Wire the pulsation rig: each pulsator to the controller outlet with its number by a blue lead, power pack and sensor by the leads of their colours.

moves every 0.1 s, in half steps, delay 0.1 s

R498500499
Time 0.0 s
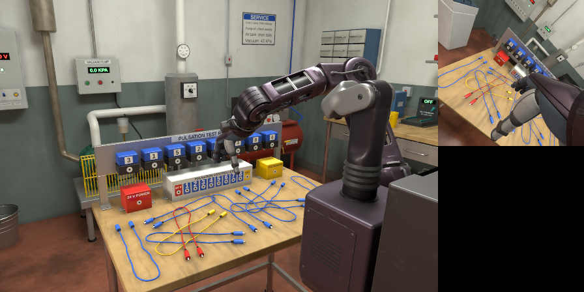C516 R503572451500600500448500585081t513490603i518589604m503590605r489590602l476588586e580515450

R499498497
R499490497e500490500
R499480497e500480500
R500472500e500470500
R500464500e500462500
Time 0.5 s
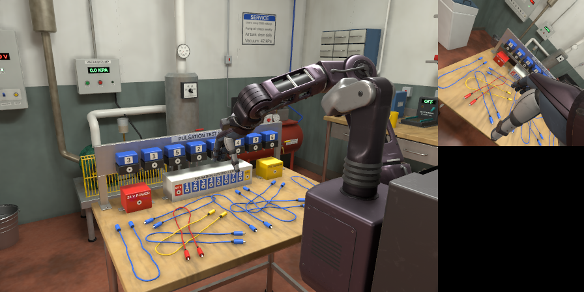C516 R503569451500600500448500585081t513490603i518589604m503590605r489590602l476588586e580511450

R498456499e500458500
R499448497e501456498
R499448497e503456499
R499452497e500458500
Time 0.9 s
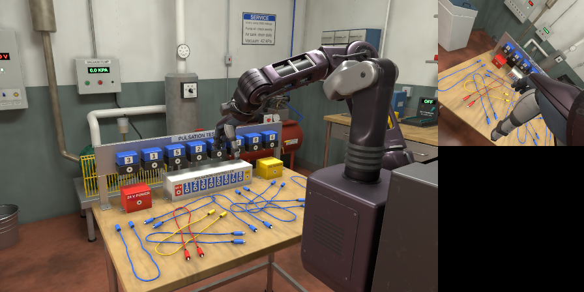C516 R503559451500600500448500585081t513490603i518589604m503590605r489590602l476588586e581502449

R498458499e500458500
R498460499e500458500
R498458499e500458500
R499458497e500458500
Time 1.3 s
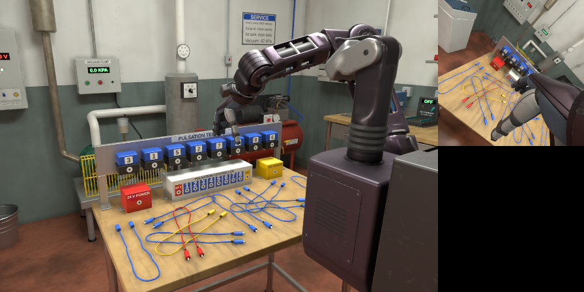C516 R503550451500600500448500585081t513490603i518589604m503590605r489590602l476588586e581493449

R499456497e500458500
R498460499e500458500
R498458499e500458500
R498458499e500458500
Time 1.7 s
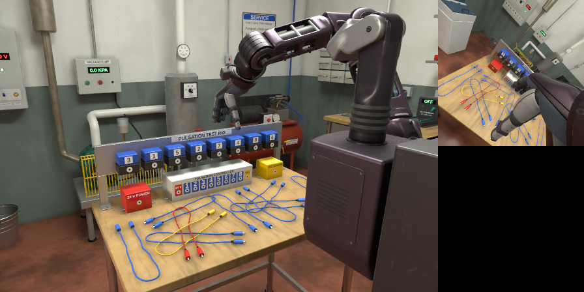C516 R503541451500600500448500585081t513490603i518589604m503590605r489590602l476588586e581484449

R501460498e500458500
R501458498e500458500
R499458497e500458500
R498458499e499460502
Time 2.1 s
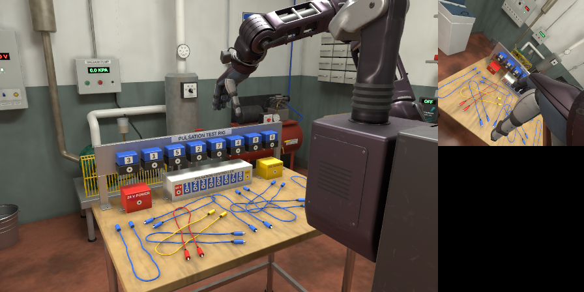C516 R503531451500600500448500585081t513490603i518589604m503590605r489590602l476588586e581475449

R498458499e500458500
R498458499e500458500
R499458497e500458500
R499462497e500458500
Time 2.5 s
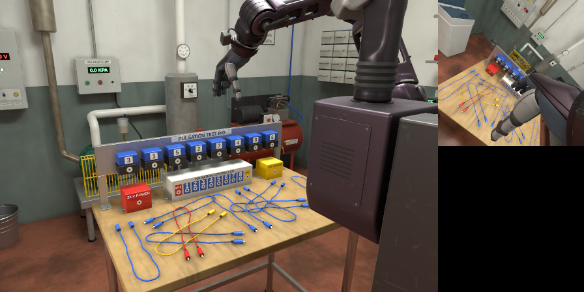C516 R503523451500600500448500585081t513490603i518589604m503590605r489590602l476588586e581467450

R499458497e500458500
R498458499e500458500
R498458499e500458500
R499460497e500458500
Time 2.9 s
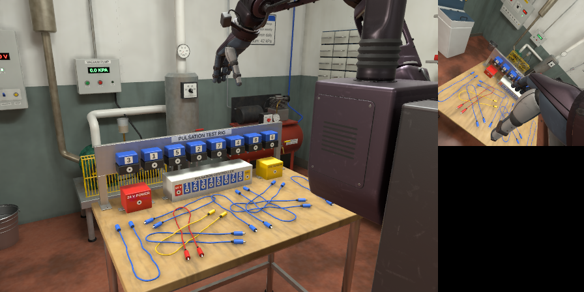C516 R503514451500600500448500585081t513490603i518589604m503590605r489590602l476588586e581458450

R499464497e499460502
R499472497e497460501
R498480499e497470501
R498490499
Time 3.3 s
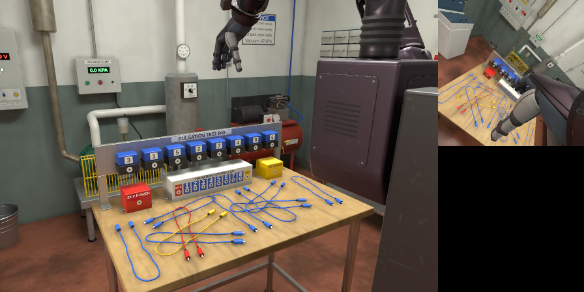C516 R503507451500600500448500585081t513490603i518589604m503590605r489590602l476588586e580450450

hold
hold
hold
hold
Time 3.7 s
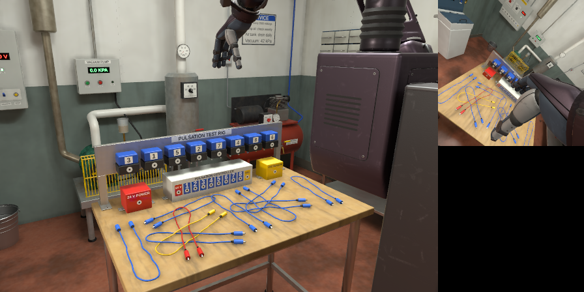C516 R503506451500600500448500585081t513490603i518589604m503590605r489590602l476588586e580450450

B502498504
B506494513
B512488525
B519482537
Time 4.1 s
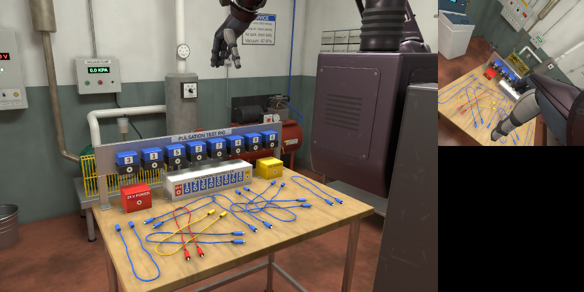C516 R501506451500600500445500583081t513490603i518589604m503590605r489590602l476588586e578450453

B525477547
B529473557
B533470565
B537467571
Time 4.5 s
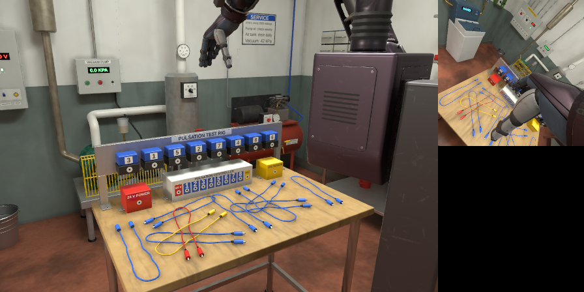C516 R493506456500600500432500573081t513490603i518589604m503590605r489590602l476588586e569450469

B540465576
B541464578
B541464579
B540465578
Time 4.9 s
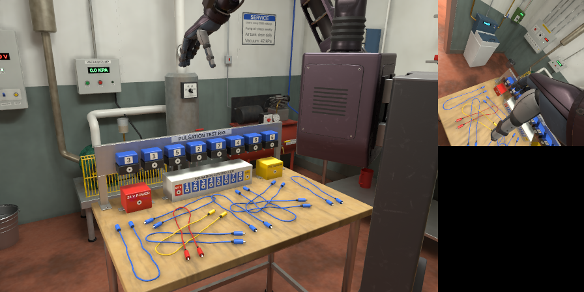C516 R481506459500600500417500556081t513490603i518589604m503590605r489590602l476588586e551450490

B539466575
B536468569
R500500496 B532471562
B528474555
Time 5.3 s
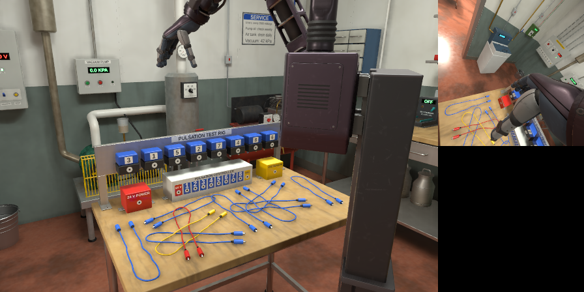C516 R469506459500600500407500537081t513490603i518589604m503590605r489590602l476588586e532450503

B523479545
B517484534
B511489522
B505495511
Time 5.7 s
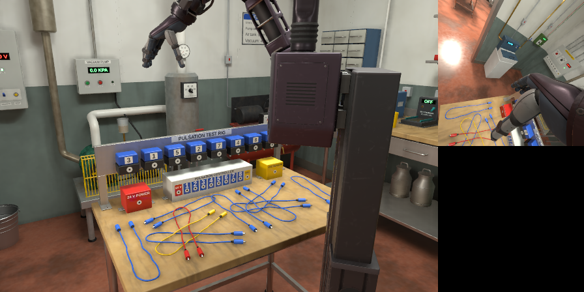C516 R462506458500600500404500527081t513490603i518589604m503590605r489590602l476588586e520449509

hold
hold
hold
hold
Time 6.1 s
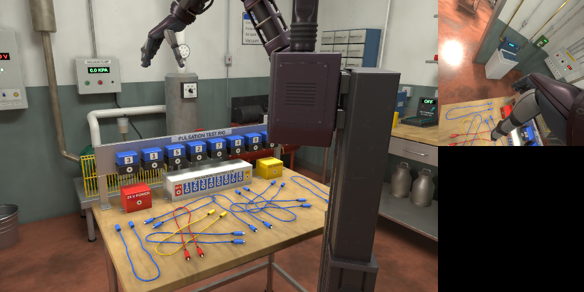C516 R463506457500600500404500527081t513490603i518589604m503590605r489590602l476588586e520450509

hold
hold
hold
hold
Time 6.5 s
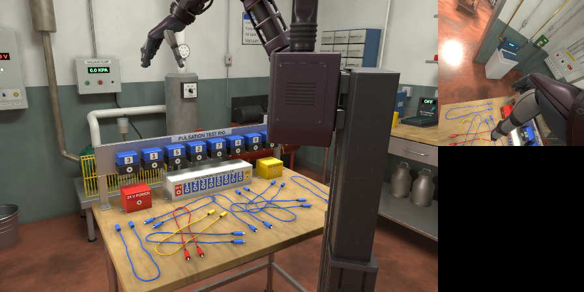C516 R463506458500600500404500527081t513490603i518589604m503590605r489590602l476588586e520450509

R501506497t500509501i500491501m500491500r500491500l500493504
R499514503500502500500t500512501i500488501m500488500r500488500l500491504
R497534510500504500500t500513501i500487500m500488500r500489500l501491504
R495558515499506503500t500511500i500489500m500488500r500489500l501492503
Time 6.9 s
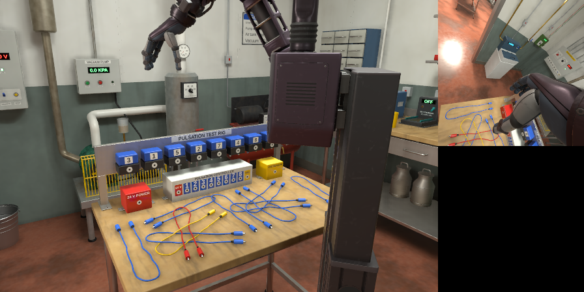C516 R463510458500600500404500528064t513501605i518577605m503578605r490579602l477579590e519450510

R495584521499508503500t500512500i500488500m500488500r500488500l500485502e472520510
R495602527498510501500t500512500i500488500m500488500r500488500l500485501e456530514
R492612531496510501500t500511500i500490500m500489500r500488500l500489500e450534510
R491616533497510503500t500503500i500495500m500495500r500495500l500497500e442546511
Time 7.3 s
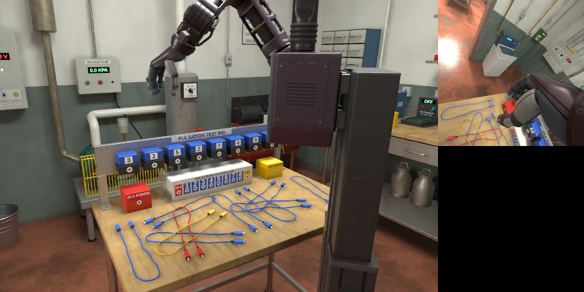C516 R461530464499600498406499534036t513515605i518562605m503564605r490564602l477563592e511455512

R492618531497512503500t500503500i500497500m500496500r500496500l500499500e434560512
R494618530499512503500t500503499i500497499e431570510
R492616531499512503500t501516496i500491498m500495498e430584519
R493616532500512504500t500505499i500497499m500498499e434590518
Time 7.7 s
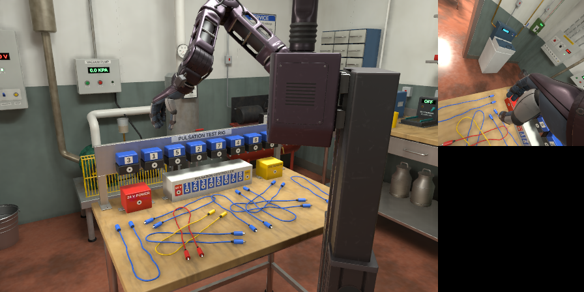C516 R459555471497600497409498542024t513521604i518557604m503559605r490560602l477562592e497470515

R493616532498512505500t500498501i500503501m500501500
R494616530498510505500m500502501
R494614530499510503500
R493616532499512503500
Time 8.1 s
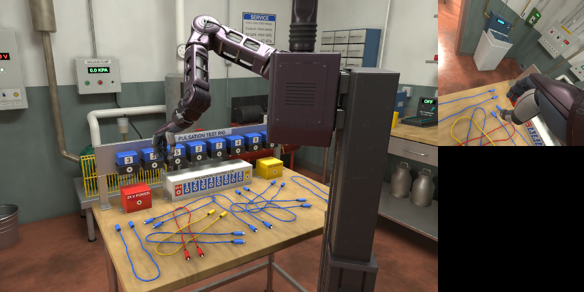C516 R457583479494600496413497550027t513520605i518560605m503560605r490560602l477562592e486490517

R492614531500512504500
R492614531498510505500e484618521
R492614531498510505500e495624534
R493614534499512503500e509622535
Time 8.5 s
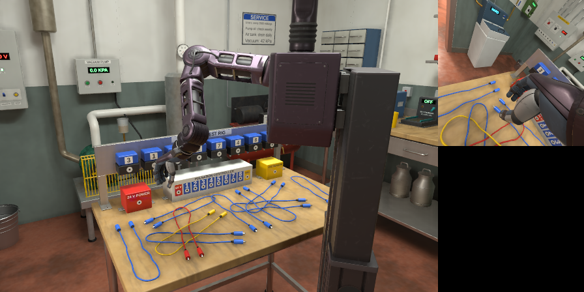C516 R455604485491599494417495556028t513520605i518560605m503560605r490560602l477562592e482514521

R493614532500512504500e519622527
R490610531500510504500e530620529
R488596530500508504500e534602522
R487584528499506503500e526576507
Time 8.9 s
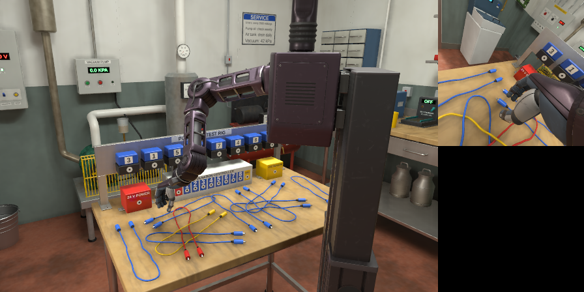C516 R453628492488599495422494562028t513520605i518560605m503560605r490560602l477562592e488538526

R487562522499504503500
R486540514
R489520506
R494508502
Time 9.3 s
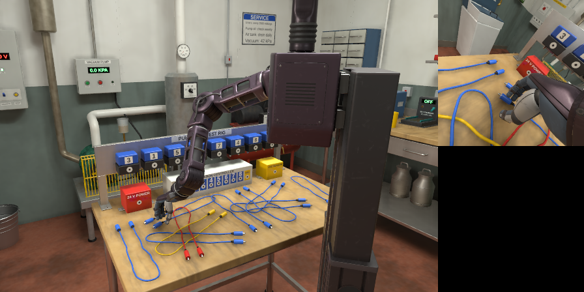C516 R450638496487599494423494563028t513520605i518560605m503560605r490560602l477562592e490546525

hold
hold
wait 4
R500498496
hold
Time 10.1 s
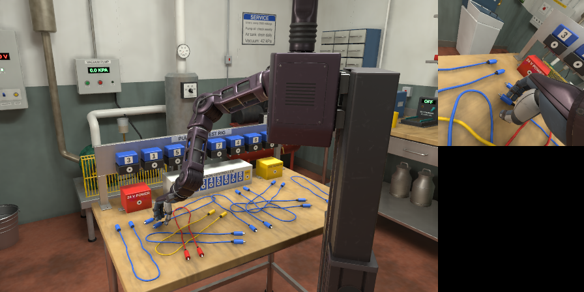C516 R450638496487599494423494563028t513520605i518560605m503560605r490560602l477562592e490546525

hold
hold
R499502503502502499500
R494506507503504497500e507512502
R486512514507508495500e511522500
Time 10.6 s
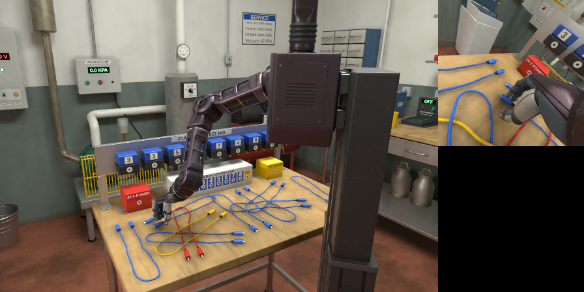C516 R449638497488599495424494564028t513520605i518560605m503560605r490560602l477562592e490547525

R480520520509510495500e513530495
R483526517507506495500e514532493
R490526512503504497500e509526490
R496518506e506516493
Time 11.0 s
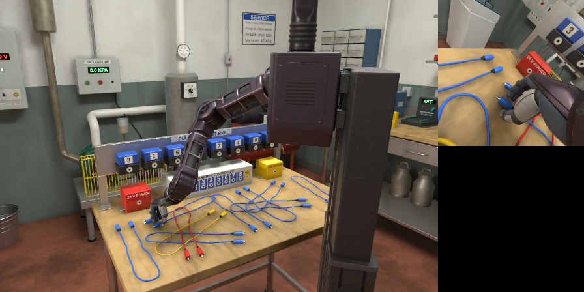C516 R446643501492600500427494568028t513520605i518560605m503560605r490560602l477562592e493553524

R498510501
hold
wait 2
Rt500505500i500494500m500495500r500495500l500496500
hold
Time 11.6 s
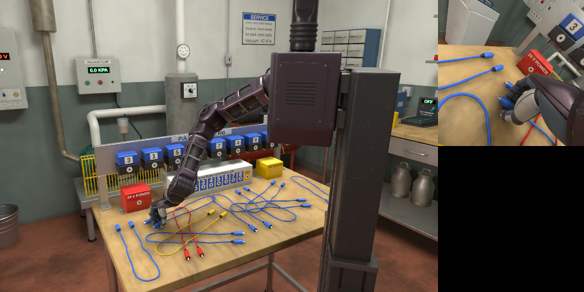C516 R446644501492600500427494568027t513520605i518560605m503560605r490560602l477562592e493554524

Rt500506500i500494500m500495500r500494500l500495500
Rt500506500i500494500m500495500r500494500l500495500
R500504500i500494500m500495500r500494500l500495500
Rt500506500i500494500m500495500r500494500l500494500
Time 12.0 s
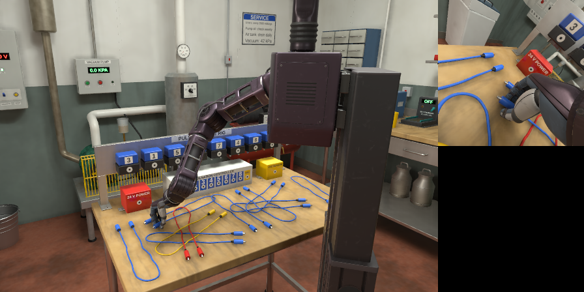C516 R446644501492600500427494568016t512523605i518552606m503553605r490552602l477555592e493554524

Rt500507499i500494499m500495500r500494500l500494500
Rt500506499i500497499m500495500r500494500l500494500
Rt500507498i500497499m500499499r500495500l500493500
Rt501514496i499494498m500499498
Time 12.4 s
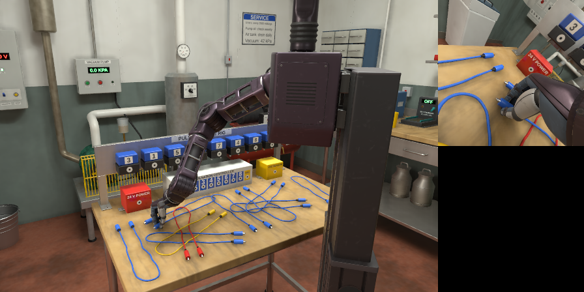C516 R446644501492600500427494568011t512524605i518548606m503548606r489545603l476548592e493554524

Rt502520493i499491497m500497498
Rt502522492i499489496m500495498r501496498
R500502500
R500498500
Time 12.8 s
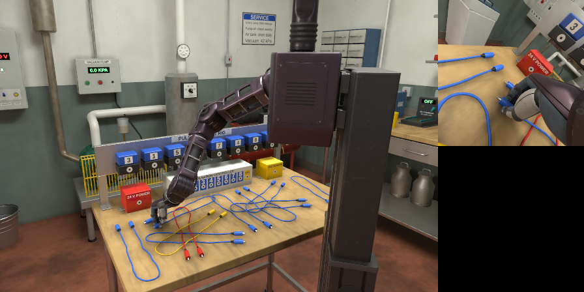C516 R446645501492600500427494568009t513527604i517549606m503548605r490544603l476544592e493554524

R500488500500502500500r500497499
R501476502499506498500i500487495
R502466506496516495500
R502458512490528491500
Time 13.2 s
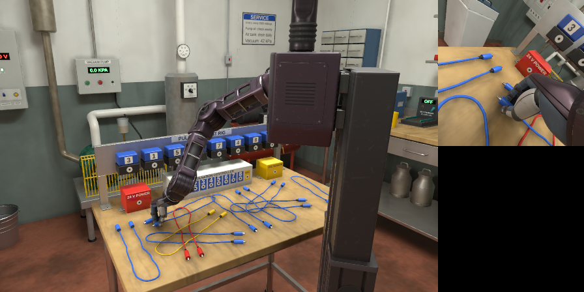C516 R446641502493600500429495570009t514527604i518549606m503548605r489543603l476544592e493551526

R503456520483542489500
R503456526476556487500
R505460530472564489500
R507460531469566492500e507468536
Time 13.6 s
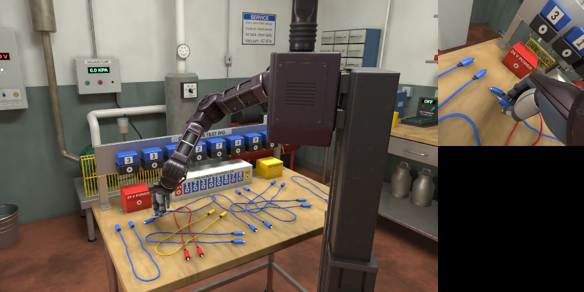C516 R446632507498599484462514592009t514527604i518549606m503548605r489544603l476544592e493545532

R508460533470568494500e509466537
R507460531471568498500e512462538
R509460531477568502500e511462534
R511460530487572505500e505458526
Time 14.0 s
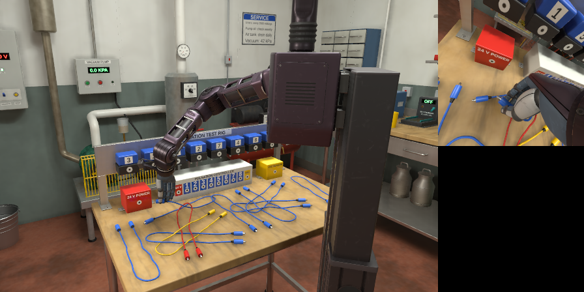C516 R447624513490594468504532595009t514527604i518549606m503548605r489544603l476544592e496538540

R510458528493574505500e502464518
R510456528497574503500e501462515
R508458529501572502500e496458508
R507460530503572501500e495458504
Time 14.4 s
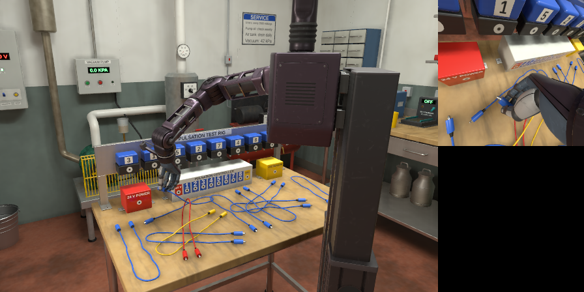C516 R449614520469592477555538574009t514527604i518549606m503549605r489544603l476544592e496529543

R504464528503564501500e497466503
R499472532502552499500e499472503
R495482532500536500500e498480501
R491490527500518500500e501494502
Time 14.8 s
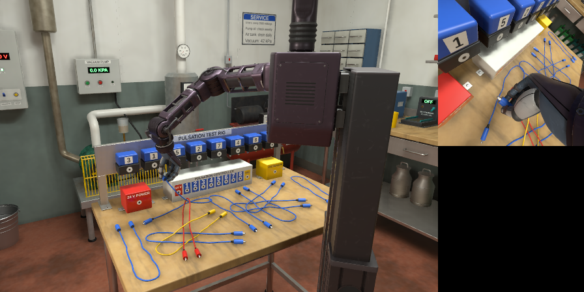C516 R449609527462592490578537550009t514527604i518549606m503549605r489544603l476544592e495523544

R492496518500508500500
R495500510
R497498503
hold
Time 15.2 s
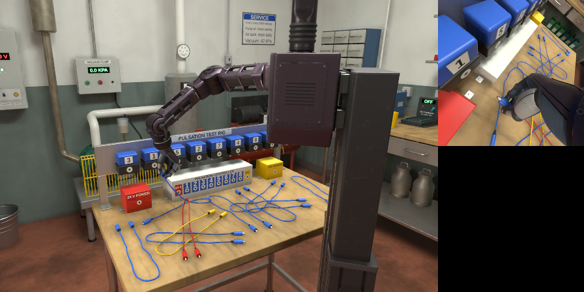C516 R447608531462592492581537545009t514527604i518549606m503549605r489544603l476544592e495523544

hold
hold
R499498503
R495498510500498500500
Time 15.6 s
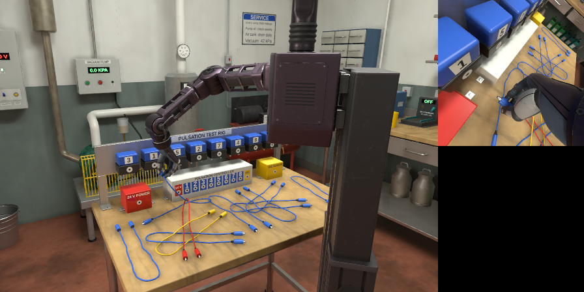C516 R447608531462592492581537545009t514527604i518549606m503549605r489544603l476544592e495523544

R491498521500496500500
R486496531497494499500
R483494536497492499500
R482494539497492499500
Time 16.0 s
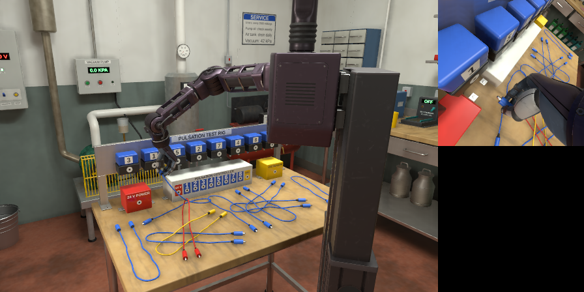C516 R444608538463592489579537548009t514527604i518549606m503548605r489544603l476544592e496524544

R482494537497492499500
R482496532497494499500
R487496524
R491496516500498500500
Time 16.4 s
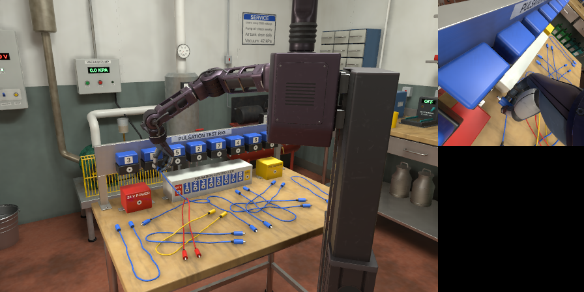C516 R440607544465592486578537551009t514527604i518549606m503548605r489544603l476544592e496526544

R493498511
R495498510
R496498508
R497498503
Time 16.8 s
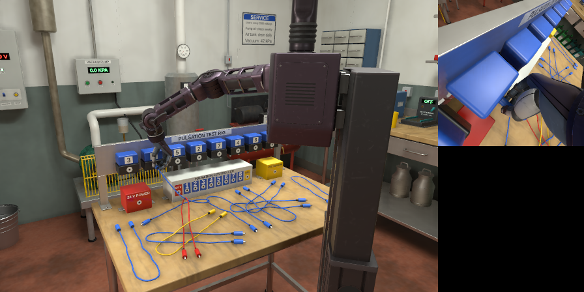C516 R439607547465592485577538551009t513527604i518549606m503549605r489544603l476544592e495527543

hold
hold
R498498501503500501500t502524490i498485494m501494497r501496498
Rt504534482i498479490m501491495r501494497
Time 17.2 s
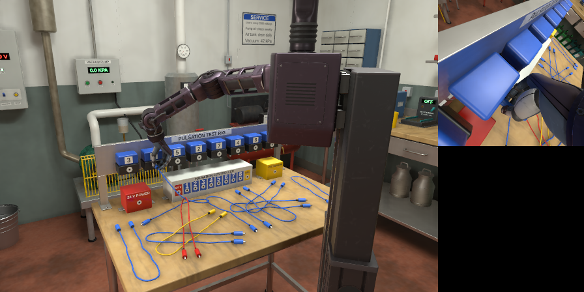C516 R438607547465592485577537551009t513527604i518549606m503549605r489544603l476544592e495527543

R497498503503500501500t505538479i498477489m501490495
R498498505i499476488
R496498506t505538478
R493498509503500501500m500489495l500499500
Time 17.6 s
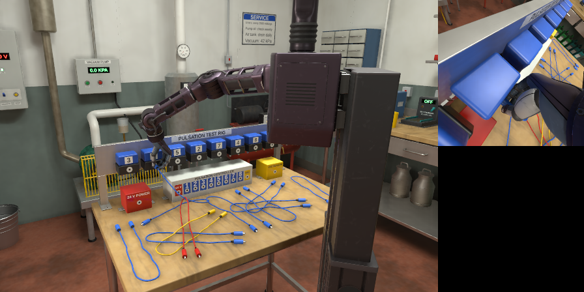C516 R438607548465592486577537552008t513528604i518549606m504548605r489543602l476544592e495527542

R490498512
R490498512
R489498510501502502500
R490496512
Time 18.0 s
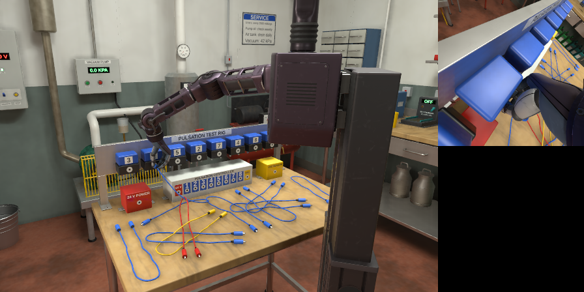C516 R437607549465593487577537552007t513529604i518549606m502548605r489543602l476543592e494528541

R490498512
R490498514
R491498516
R493498515
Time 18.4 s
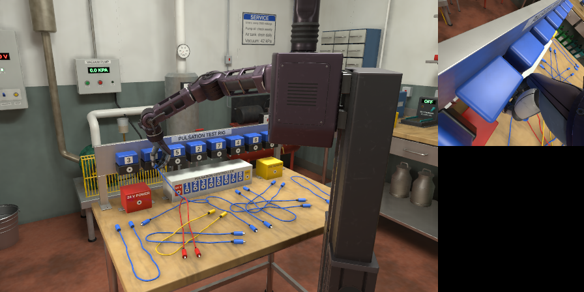C516 R437607549465593486577537552007t512529604i518549606m502549605r489544603l476543592e494528541

R496500508
R500500500
R502500495
R505500492500500500500
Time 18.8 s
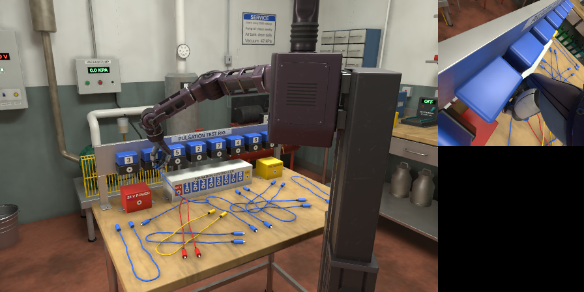C516 R438607549464592487577537552007t513529604i518549606m502548605r489543602l476543592e495527542

R507498491
R505498492
hold
hold
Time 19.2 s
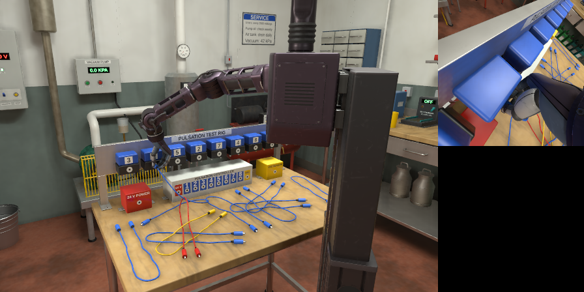C516 R438607548464592487577538552007t514528604i518549606m502548605r489543602l476543592e495527543

R503496497
hold
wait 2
Rt504537480i498476489r501496498
Rt501523490i498487494m501497497r500503500l499506501
